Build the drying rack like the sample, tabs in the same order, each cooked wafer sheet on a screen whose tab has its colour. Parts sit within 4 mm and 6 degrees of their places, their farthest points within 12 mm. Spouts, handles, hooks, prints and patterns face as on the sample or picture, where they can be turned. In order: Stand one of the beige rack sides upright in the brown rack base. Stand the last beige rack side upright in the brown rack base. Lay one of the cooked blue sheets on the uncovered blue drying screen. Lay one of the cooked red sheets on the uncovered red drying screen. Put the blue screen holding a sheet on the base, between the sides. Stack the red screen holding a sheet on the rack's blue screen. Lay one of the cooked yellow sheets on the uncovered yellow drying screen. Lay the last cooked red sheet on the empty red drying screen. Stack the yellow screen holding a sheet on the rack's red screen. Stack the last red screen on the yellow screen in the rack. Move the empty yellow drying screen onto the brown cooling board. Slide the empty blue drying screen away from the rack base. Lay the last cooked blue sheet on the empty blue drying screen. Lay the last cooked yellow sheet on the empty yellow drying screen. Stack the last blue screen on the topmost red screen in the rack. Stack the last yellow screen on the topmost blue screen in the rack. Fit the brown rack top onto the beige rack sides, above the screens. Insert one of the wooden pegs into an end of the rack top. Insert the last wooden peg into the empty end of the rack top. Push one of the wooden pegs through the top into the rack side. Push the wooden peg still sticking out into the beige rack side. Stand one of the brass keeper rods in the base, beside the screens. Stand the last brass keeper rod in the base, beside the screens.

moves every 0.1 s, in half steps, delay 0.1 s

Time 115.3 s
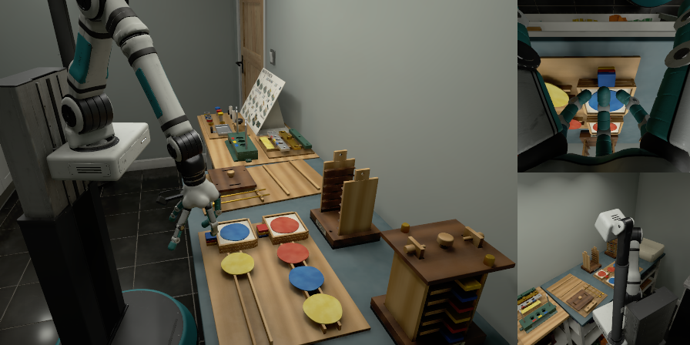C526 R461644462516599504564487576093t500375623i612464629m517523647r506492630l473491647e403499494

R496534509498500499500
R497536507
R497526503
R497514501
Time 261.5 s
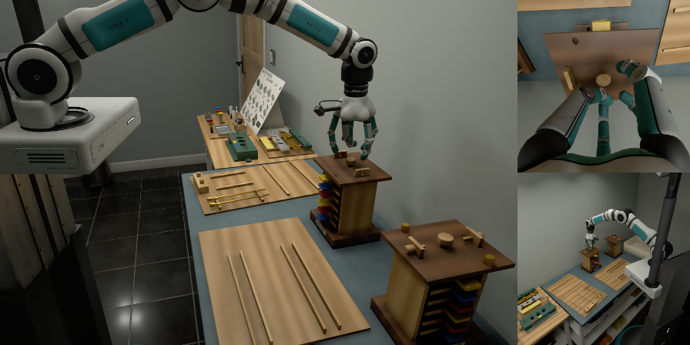C526 R560593481505600503567495574036t500510632i541487653m520528646r480528647l459487653e464493458

Rt500501498i490503497l511504496
Ri493502497l508503496
R490498498i494502497l505502497
R476498495t500500501i496501497
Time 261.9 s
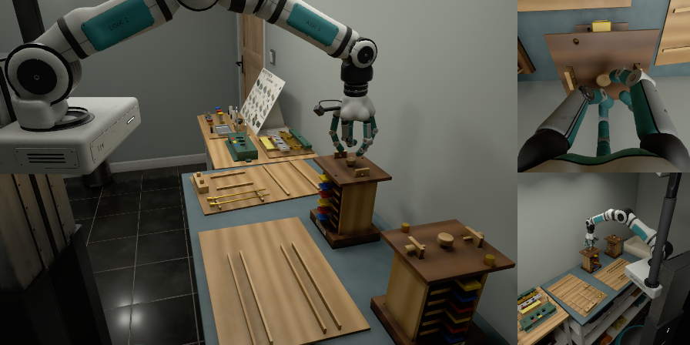C526 R560593481505600503567495574037t500511629i525492649m520528646r480528647l476492648e464493458

R453498495500498500500
R426500497502494501500l501500500
R404504515507486505500t500499501
R392512540511474511500t500499502
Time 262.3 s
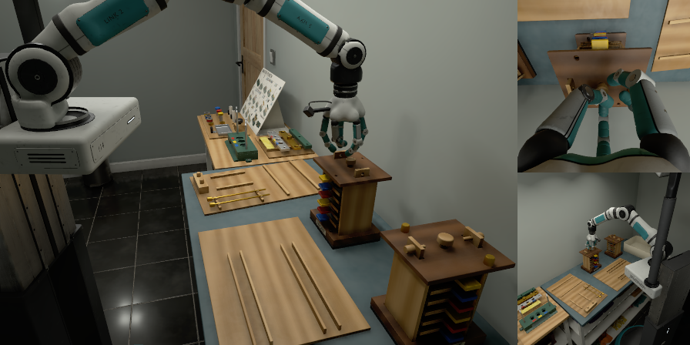C526 R551594481504600503565495576037t500511630i521493647m520528646r479528647l478493647e459484457

R390518563514464514500
R396520580518458514500t500499502
R402518587520456514500
R400516586523456513500t500501498
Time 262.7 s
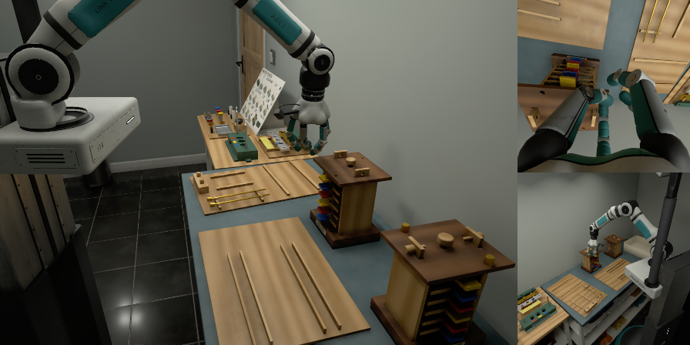C526 R528597493494599513546491588036t500510632i521493646m520528646r479528647l478493647e452476460

R397512585525454512500
R396508582526454510500
R393506579526456510500
R390504575529456509500
